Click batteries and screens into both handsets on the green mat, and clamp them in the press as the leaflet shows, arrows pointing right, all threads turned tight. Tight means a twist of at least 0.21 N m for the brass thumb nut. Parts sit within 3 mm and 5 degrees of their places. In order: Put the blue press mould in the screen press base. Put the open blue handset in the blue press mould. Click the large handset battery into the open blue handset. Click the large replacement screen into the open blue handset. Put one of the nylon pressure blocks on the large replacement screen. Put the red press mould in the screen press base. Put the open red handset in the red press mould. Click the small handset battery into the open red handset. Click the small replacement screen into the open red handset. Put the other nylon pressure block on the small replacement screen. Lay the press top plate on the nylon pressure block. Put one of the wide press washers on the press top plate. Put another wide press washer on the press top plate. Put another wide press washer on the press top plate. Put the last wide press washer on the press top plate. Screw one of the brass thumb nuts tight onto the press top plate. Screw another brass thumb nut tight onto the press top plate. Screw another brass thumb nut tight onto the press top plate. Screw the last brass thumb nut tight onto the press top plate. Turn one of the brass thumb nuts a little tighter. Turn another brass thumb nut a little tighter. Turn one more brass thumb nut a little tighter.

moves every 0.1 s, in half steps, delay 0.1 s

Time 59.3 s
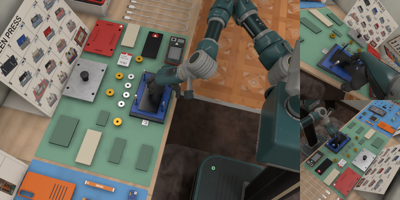C561 R519750402499600501403499526082t515498624i524595625m507595625r490541566l478540559e577702471

R504500496499500499500
hold
R501498499
R501504499
R501512499
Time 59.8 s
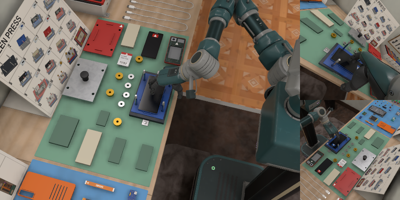C561 R519751402500600501403500526082t515498624i524595625m507595625r490541566l479539559e577702471

R500518497
R501518496
R501516499
R503516497m500501500
R503520497
